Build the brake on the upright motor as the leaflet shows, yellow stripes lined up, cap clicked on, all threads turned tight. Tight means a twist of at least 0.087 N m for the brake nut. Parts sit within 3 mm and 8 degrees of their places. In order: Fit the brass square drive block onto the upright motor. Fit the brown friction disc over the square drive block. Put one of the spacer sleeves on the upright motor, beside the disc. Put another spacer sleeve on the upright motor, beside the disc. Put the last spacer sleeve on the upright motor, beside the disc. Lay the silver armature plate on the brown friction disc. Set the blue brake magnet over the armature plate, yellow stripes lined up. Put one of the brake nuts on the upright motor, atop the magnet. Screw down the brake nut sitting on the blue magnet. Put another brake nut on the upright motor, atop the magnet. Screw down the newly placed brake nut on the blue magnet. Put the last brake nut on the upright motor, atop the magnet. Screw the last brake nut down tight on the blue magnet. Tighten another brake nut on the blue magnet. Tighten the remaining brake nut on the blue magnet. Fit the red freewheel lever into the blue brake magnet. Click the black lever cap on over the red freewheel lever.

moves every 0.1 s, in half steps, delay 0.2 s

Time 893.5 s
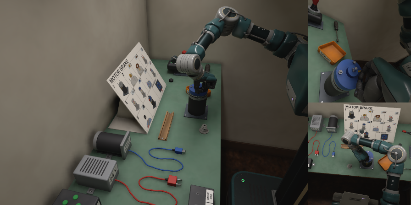C536 R548635452506600504581493558000t516535606i519556608m507545566r490542558l478541553e575571492

R501504496500530500500e501504506
R501504494500530500500t504517490i503484489m500501499
R503504493500530500500
R503504493500530500500t505518489i503483488r500501499l501500499
R501504494500532500500
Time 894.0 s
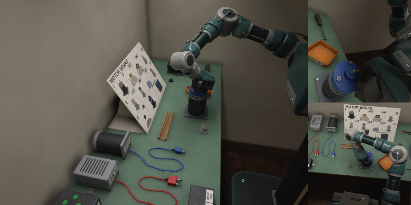C536 R548635452507600502593493535000t515535606i519556608m507545564r490542557l478541552e576572494

R503504493500532500500e504504512
R503504493500530500500
R501504494500530500500
R501504494500530500500
R501504494500532500500
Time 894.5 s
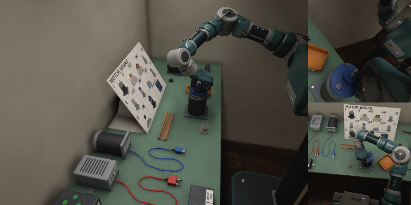C536 R548635452507600501599493512000t515535606i519556608m507545564r490543556l479541551e577572497

R501504494500530500500t505514492i502487492m500500499e506500515
R501502492500520500500t503505498i501495498
Rt501499500i499500500m500500501
Rt501498500i500502500m500500501
R503500495t499497500i499502499
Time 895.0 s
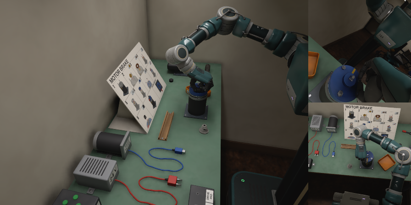C536 R548635452507600499599493488001t514535606i520556608m507545563r490543556l479541551e578572501

Rt500497500i500503500
R502498500i499505500m500500501r500499501l500499501
R502498500500494502500t502500500i499504500m500499505r500498504l501498503
R502498500500470502500m500498507r500499504l500498505
R502500500500444500500t502501501m499499507r500499503e485500468
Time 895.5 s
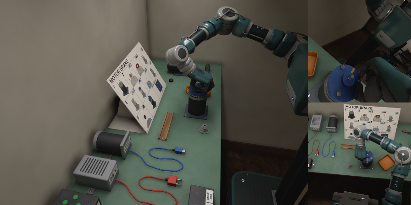C536 R548635451507600499599493488006t514532606i519560608m507545564r490542557l478541552e578573501

R502500498500430498500m499500505r500499506
R502498498500432500500t501502500i500497500m499500504l501500504e489494469
R502500498500456500500t501505500i500495500
Rr500500502
Ri501495500l500500501
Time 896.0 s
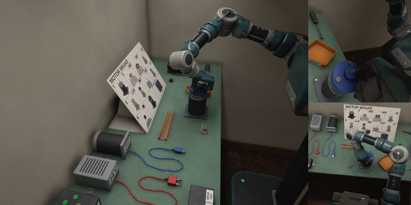C536 R548635452507600502593493537004t517533607i518561608m506543573r490540565l479539558e576572495

Rt501497500i501495500
Ri501495500
Rt501501498i501497498
Ri500497497m500500498r500500498l500500499
R500500498t500505498i500496497l500501498
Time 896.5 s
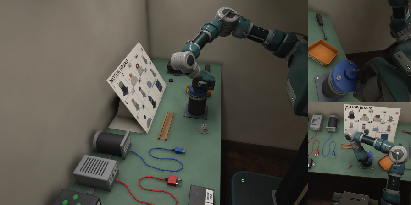C536 R548635452507600502592493539001t518533607i519555609m506543574r490540566l479539559e576572494

Rm501500497r500500497
Rt501505498i501494497m500500497l500501498
Rr500501498
Rt501506497i501493496m500500498r500501498l501500498
Rt501507497
hold
Rt501508496i502492495m500500498r500500499l500500499
hold
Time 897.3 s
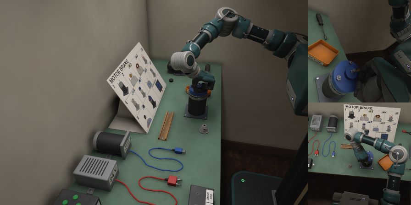C536 R548635452507600502592493539000t518535606i519556608m506543569r490541561l479540555e576572494

Rt501509496i502490495r499501498
hold
Rt501510495i502489494m500501499l500501499
R502502498t501511494i502489493
hold
Rt501513493i497488492m500500499r500500499l501500499
hold
Rt504514493i502486491m500500498r500500499
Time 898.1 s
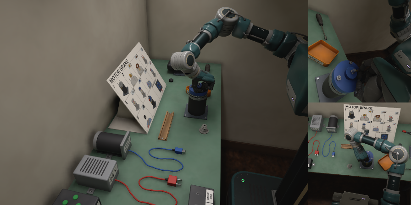C536 R548635452507600502592493539000t517535606i521555608m506544567r490542560l478541554e576572494

Rt504515492i502485490r500501499l500500499
hold
Rt504516491r500501499
Rt503517490i503484489m500500499r500500499l500501499
R501502496500502500500
R503502495500512500500t503518490i503483488r500500499
R503504495500522500500t504519489m500501499r500501499l500500499
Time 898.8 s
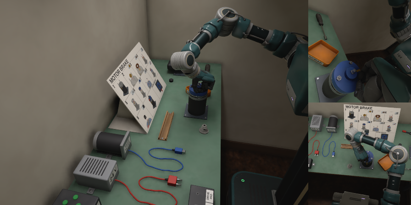C536 R548635452507600502592493539000t517535606i519555609m506544565r490543558l478541552e576572494

R503504493500528500500
R503504493500530500500
R503504493500530500500e504502510
R501504494500530500500
R503504493500532500500
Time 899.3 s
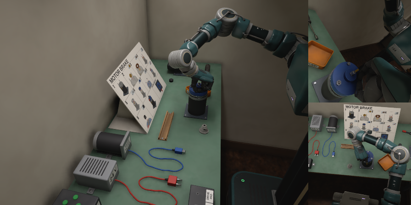C536 R548635452507600501597493521000t515535606i519555609m506545563r490543557l478542551e576573496

R503504493500532500500
R503504491500530500500
R503504491500530500500e506502513
R501504492500530500500e508500515
R501504492500530500500t507514492i502486491r500500499e506502515
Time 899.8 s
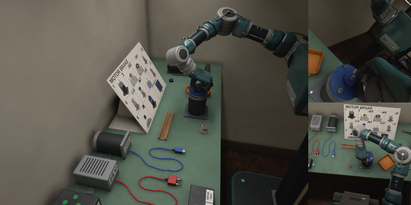C536 R548635452507600500600493497000t513535606i519555609m506545563r490543557l478542551e578573500

R501502492498520500500t503505498i501495498r500500499e504504512
Rt500499500i500501500r500500501
R500500490500502500500t500498500r500500501
Rt499497500i499502500
R503500495t499497500i499503500
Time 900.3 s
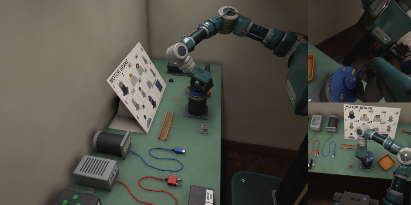C536 R548635452507600498597493476000t513535606i520556609m506545563r490543556l478542551e580573503

Rt500497500i500504500
R502498500i500505499m500499502r500499501l500499501
R502490500t503500500i499504499m500499505r500498503
R500482498500504500500t504500500i499502499m500498507r500499503l501498505
R489486498500528500500m500499507r500497504l501499503
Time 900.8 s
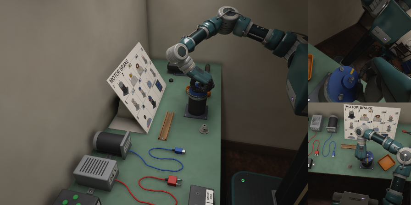C536 R548635451507600498597493476006t513531606i519560609m506545564r490543557l478541551e580573503

R477494496500556500500m500500506r500499506l501498504
R472500500500572500500t501500500l501499503e518520540
R474500502500574502500e523540553
R477498508500572502500m500500501r500500502e530546560
R478498512500572502500l500500502
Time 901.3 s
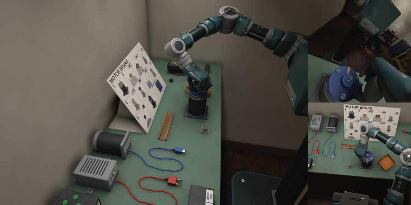C536 R543633451506600496583493445006t517531606i518563608m506544573r490540564l479539557e583574508

R478498516500574500500
R483498519500574500500
R488500524500572502500e557490552
R494500525500572502500e562482549
R498498525498572502500e564480545
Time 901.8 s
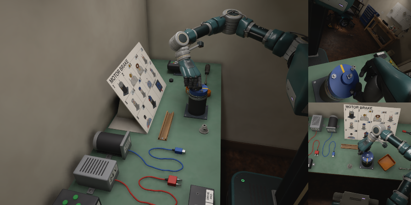C536 R537633455503600494538493408006t517532606i518563608m506544574r490540566l479538559e593580523

R502500524498568500500e561478537
R502506514500544500500e538488522
R503512504
R502514498
R500508498
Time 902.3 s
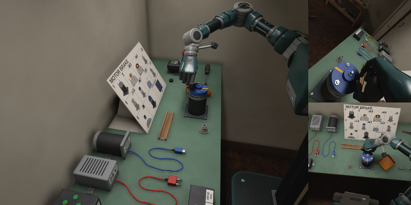C536 R536633462498600493474493404006t517532606i518563608m506544574r490540566l479538559e607574533

R502504498
hold
hold
hold
Rt500505500i500495500
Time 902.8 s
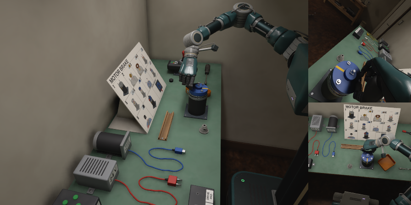C536 R536635462498600493474493404006t517532606i518563608m506544574r490540566l479538559e607575533

R500498500
Ri500495500
Ri500495500
R501500496t500496500i500495500
Rt501499499i501497499
Rt501502498i501497497m500500499r500500498l500501499
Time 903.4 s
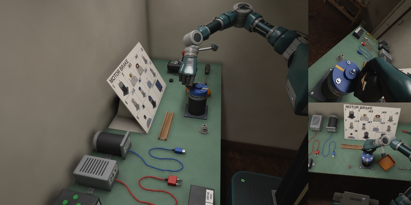C536 R536635463498600493474493404000t517536606i518557608m506544574r490540566l479538559e607575533

Rt501504499i501497498m500500498l500501498
Rt500504499i500496498m500500497r500500497
Rt500504499r500501498l501500498
Rt500505498i501494497m500500498r500501498
Ri501493497m500500498r500501498
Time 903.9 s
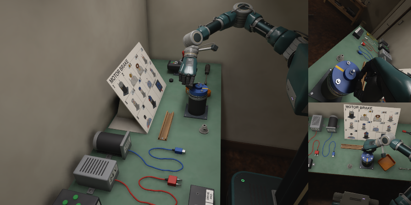C536 R536635462498600493474493404000t518535606i519556608m507544572r490540564l478539557e607575533

Rt501506497l500501499
Rt501507497i502492496m500500498l500501499
R502502500
Rt501508496i502491495r500500499l500500499
hold
Rt501509495i501490494m500500499r500500498l500500499
hold
Rt501511494i501489493m500500498l500501499
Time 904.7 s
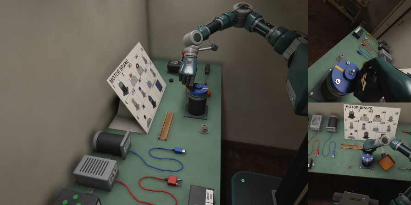C536 R536635462498600493474493404000t518535606i520556608m507544568r490541561l479540555e607575533

R504502497500502500500
R504502497500512500500
R504504499500522500500t502512493i502487492m500501499r499501499l500500499
R502504500500528500500
R502504500500528500500t503513493i503486491m500501499r500501498e516478501
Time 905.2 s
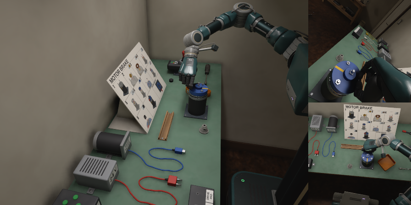C536 R536635462498600493471493405000t517535606i519556608m507544566r490541560l478541554e608575533

R502504500500528500500
R502504500500528500500t503515492i503485490m500500499l501500499
R502504500500528500500
R502504502500528500500e512476498
R502504500502528500500t503516491i503483489m500500499r499501499l500501499e510482498
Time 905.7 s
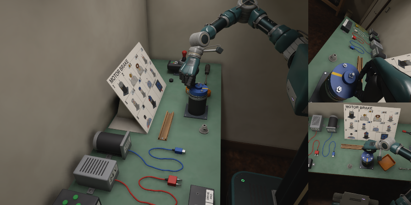C536 R536635462496600494448493415000t517535606i519556608m507545565r490542558l478541553e612569533

R504504499502530500500e510486498
R504504499500530500500t503517490m500500498e508488499
R502504500500528500500e506486497
R502504500500528500500e504488497
R502504500502530500500e502494498
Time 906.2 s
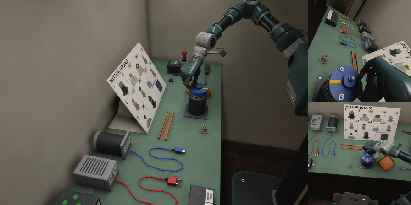C536 R536635463495600495428493431000t516536606i519556608m507545564r490543557l478542552e614564532

R502504500502530500500e500500500
R502504500500526500500t503513493i502487492r500500499e501508504
R502502500500518500500t502505498i501495498e499514506
R502500500t501500500i499500500r500500501
Rt500498500i499501500r500500501
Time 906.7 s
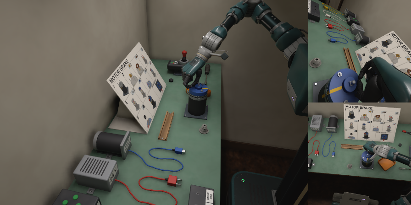C536 R536635463493600497414493450000t516536606i519556608m507545563r490543557l478542552e615562532

Rt500497500i499502499
Rt500496500i500503499
Ri500504500
R502500498500496500500t500499500i500504500m500500501l500500501
R501500496500476500500i499503500m500499506r500498504l501498503e502528514
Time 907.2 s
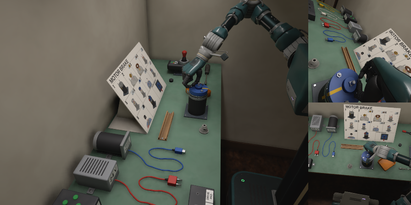C536 R536635463494600497412493454003t516533606i519558608m507545563r490543557l478542551e615564532

R499498496500454500500t501501501i499501500m500498507r500499504l500499503e498560523
R497498496500440500500m500498507r500498506l501498505e492588528
R499498496500430500500t501500500m500500506r500499505e481600519
R501500494500422500500r500498504l501499504e471600509
R501498494498416500500m500500502r500500502l500500502
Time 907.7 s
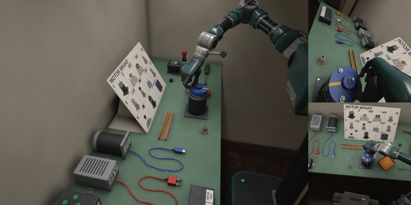C536 R536635463495600496428493431005t517532607i518562608m507543569r490541561l478540555e614574536

R501500496498410500500m499501502r500500501l500500502
R501498496500408502500r500500501
R501500494500408502500t500501500i500498500e431516450
R501500496500434500500t500505500i500495500
R502498498502470500500
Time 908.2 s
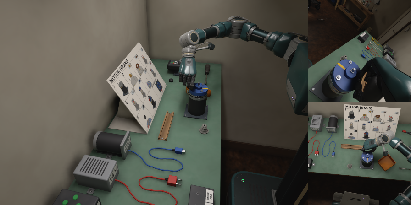C536 R536635463500600493495493400005t517532606i518562608m506543574r490540566l478539559e602591533

R502498500i501494499
Rt500497500i501494499
R501500496500500500500i501495500
Rt501502498i501496498
Rt501508496i501493495m500500497r500500497l501500498
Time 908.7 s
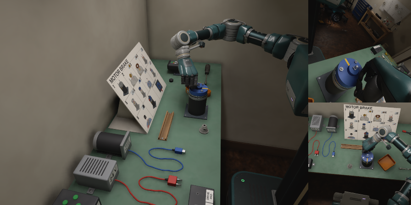C536 R536635462501600493525493403000t517536607i518557608m506544574r490540566l478539560e596592527

Rt501505498i501497497
Rt501506498i501494497r500500497l501500497
Ri501493496m500500497r500501498
Rt501507497i501492496r500501498l500501498
Rm500500497r500501498
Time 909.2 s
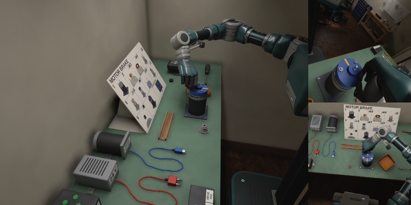C536 R536635462501600493525493403000t518535606i519555608m506544572r490540563l479539557e595592527

Rt501508496i502491495r500501498
hold
R502502500t501509495i502490494m500500499l500500499
hold
Rt501511494i501489493m500500499r500500499l500500499
hold
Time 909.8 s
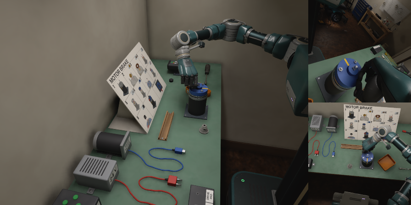C536 R536635462501600493525493403000t518535606i520555608m506544568r490541561l479540555e595592527

Rt501512494i500488493m500500498r500501498l500500499
hold
Rt502513493i500487492l500501499
hold
Rt503514492i502485490m500501499r500500499l501501499
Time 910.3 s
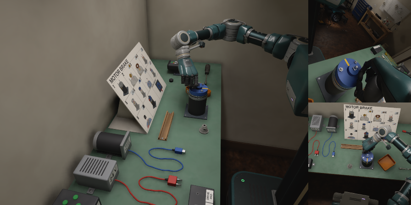C536 R536635462501600493525493403000t516535606i520555608m506544566r490542559l478540554e596592527

hold
Rt504515491i503485490l500500499
Rt504516491i503484489m500500499r499501499l500500499
hold
Rt504517490i503483488r500501499
hold
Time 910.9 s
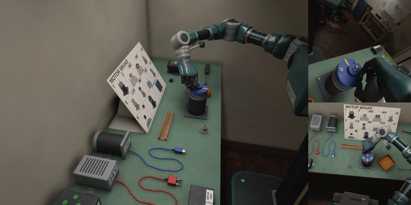C536 R536635462501600493525493403000t517535606i520555608m506545565r490542558l478541552e596592527

R500504498500508500500
R502506500500520500500m500500499r500500499l500500499
R502506500500528500500
R502506500500530500500
R502506500500530500500
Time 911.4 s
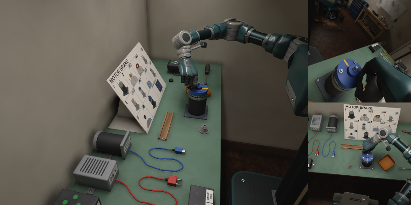C536 R536635462501600493519493402000t515535606i519556608m506545564r490543557l478541552e597592529

R502506500500530500500
R502506500500530498500
R502506500500532498500e525488516
R502506500500532500500
R502506500500530500500
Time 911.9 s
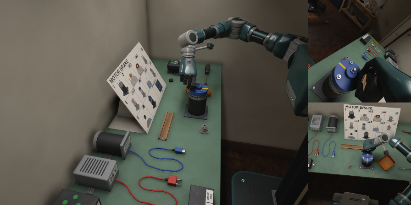C536 R536635462499600492491492401000t515535606i519556608m506545563r490543556l478541551e603592533

R500506500500530500500
R500506500500532500500
R500506500500532500500
R500506500500530500500t508518489
R502506500500530500500
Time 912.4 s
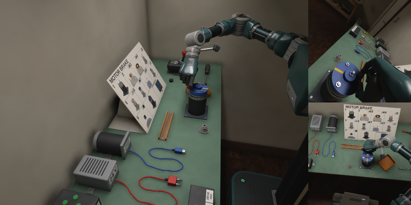C536 R536635462497600493464492407000t514535606i519556609m506545563r490543556l478541551e608588536

R502506500500532500500t508517491i503484490
R500504500500524500500t504508496i501492496
R500502500t500500499i500499500
Rt500499500i500501500
Rt500498500i500502500
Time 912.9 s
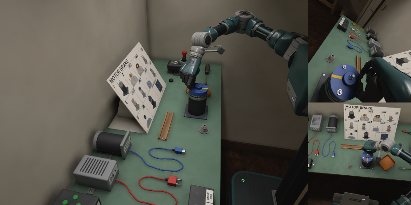C536 R536635462496600493444492417001t513535607i519556609m506545563r490543556l478541551e612586538

Rt500497500i500503499
Rt500496500i500504500
R504498497t500498500i500504500
Rt501500500i499504500m500499504r500499502l501499502
R502498498502492500500t503502500m500499507r500499504l501498505
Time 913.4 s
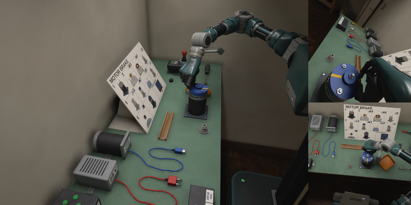C536 R536636463496600494444492418006t513531606i519559608m506545563r490543556l478541551e613585538

R499500496502466500500i499501499m500498507l500499504e480510491
R499500496500440500500t503501500m500500506r500498506l500499503
R499500496500428500500i500499500m500500505r500499505l500500502
R501500496500434500500t501503500i500496500m500501504r500499506l501499504
R501500496500462500500t501504500i501495500r500500503
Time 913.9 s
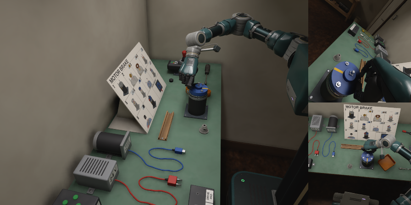C536 R536635463498600493470493405005t517532606i518562608m506543571r490541562l478540555e609588536

Ri500495500
Rt500498500i501495500l500500501
Ri501495500
Ri500497500
Rt500503498i500496497m500500499r500500499
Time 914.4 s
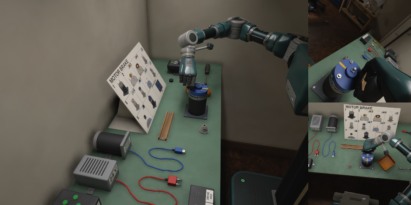C536 R536635463499600492493492401001t518534606i519557608m506543574r490540566l479539559e603591533

Rm500500498r500500498l500501499
Rt501505499i501496498m500500497l500501498
Rt501504499i501496498r500500498
Ri501494497m500500498r500500498l501500498
Rt500505498i501493497m500500498
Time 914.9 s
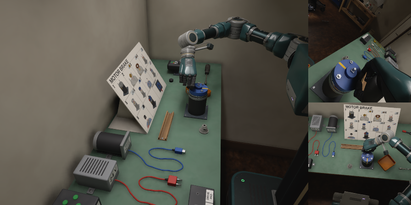C536 R536635462499600493493493401000t517535606i519556608m506544572r490540564l478540558e603591533

Rt500506498i501492496m500500498r500501498l500500498
Rt501507497m500500498
Ri502491495
Rt501508496m500500499r499500499
hold
R502502498500498500500t501509496i502490494m500500499r500500498l501501499
hold
Rt501510495i501489493m500500498l501501499
hold
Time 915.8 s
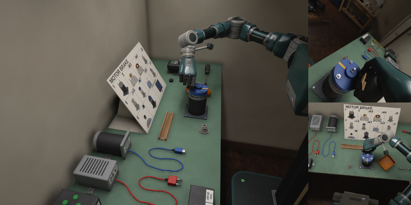C536 R536635462499600493493493401000t518535606i520556608m506544568r490541561l478540555e603591533

Rt501512493i499488492r500501499l500500499
hold
hold
Rt503514492i503486491m500501499r499500499l500500499
hold
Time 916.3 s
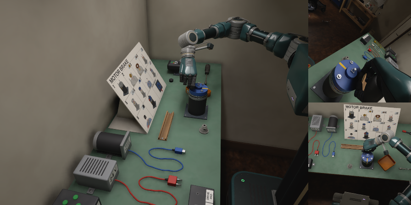C536 R536635462500600493493493400000t516535606i519556608m506544566r490542559l479541554e603591533

hold
R500504500500512500500t503516491i503485490m500500498r500501499l500501499
R502504500500524500500e520492513
R502504500500530500500t503517490i503484489r500501498
R502504500500530500500
R500504500500530500500
R500504500500530500500t505518490i503483489m500501499l500500499
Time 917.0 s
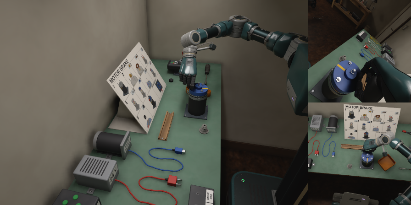C536 R536635462499600493480493402000t516535606i519556608m506544564r490543557l478542552e606590535

R500504500500532500500
R500504500500532500500e520484509
R500504500500532500500
R500504500500530500500
R500504502500530500500t508518489
